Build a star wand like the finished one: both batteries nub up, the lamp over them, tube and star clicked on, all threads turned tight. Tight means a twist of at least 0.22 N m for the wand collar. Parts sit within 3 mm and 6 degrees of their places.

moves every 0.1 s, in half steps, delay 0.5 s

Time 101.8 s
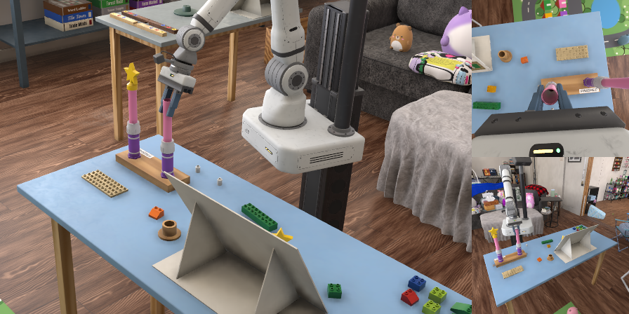C528 R455706692472592473431500572025e533593744

R500518500
R500522500
R500526500
R497500500500500500500
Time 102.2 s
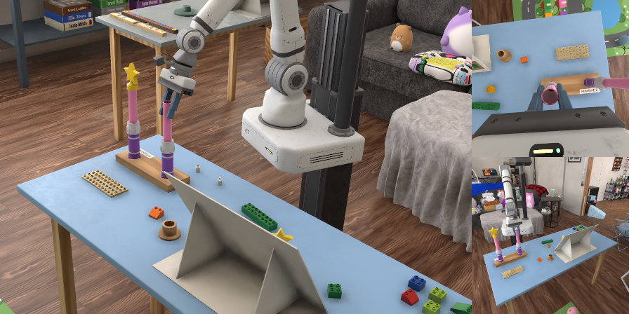C528 R455708692471592473431500572025e532593744

R499500498
hold
R500500500500500500500
hold
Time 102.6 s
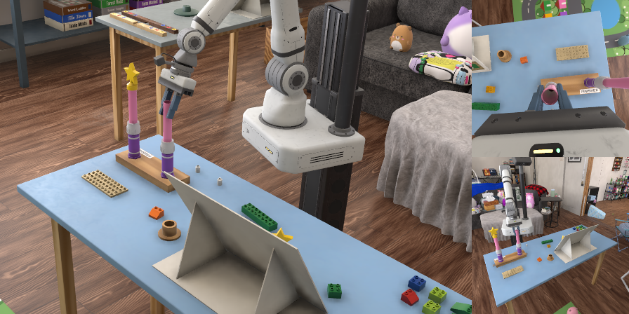C528 R455708692471592473431500572025e532593744

hold
R500500500500500500520
R502500499
hold
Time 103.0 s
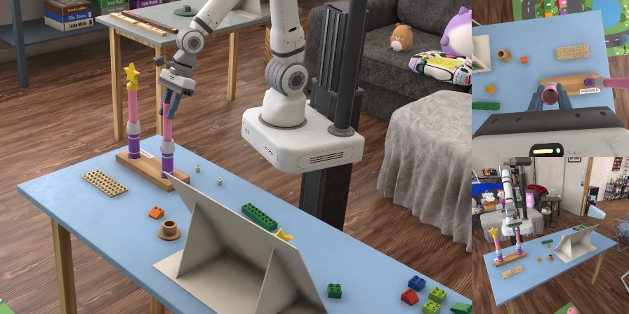C528 R455708692472592473431500572025e532593744

hold
hold
hold
hold
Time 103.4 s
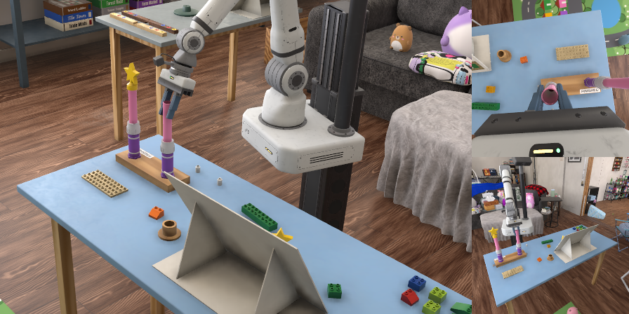C528 R455708692472592473431500572026e532593744

R502492503
R505482506
R510468510
R514458512500500500505
R517448510500492500500
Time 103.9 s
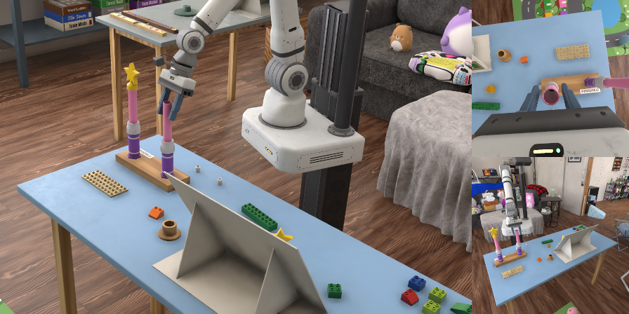C528 R455708692472592473431500572045e532593744

R522442503500480500500
R536452481500462500500
R552472456500444500500
R566494434502426499500
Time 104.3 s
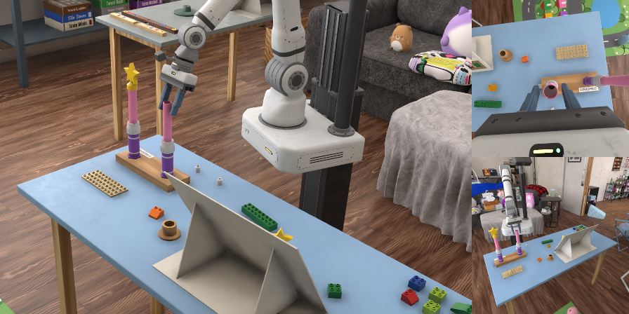C528 R457702693472592473431500572045e537592747

R572510422500414500500
R576524414499408498500
R580532409499404498500
R582536410499402498500
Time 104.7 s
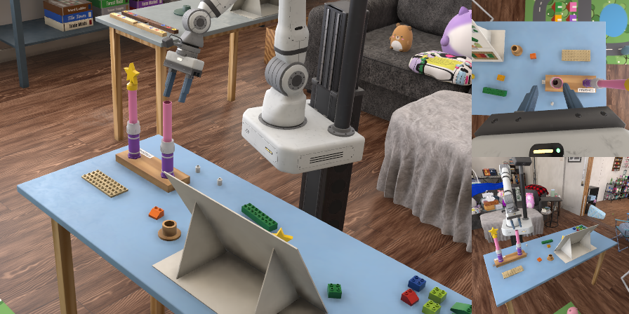C528 R464693690479592467415500553050e544592751

R582536410500404500500
R582538412500412500500
R580538413502418499500
R579540415500426497500
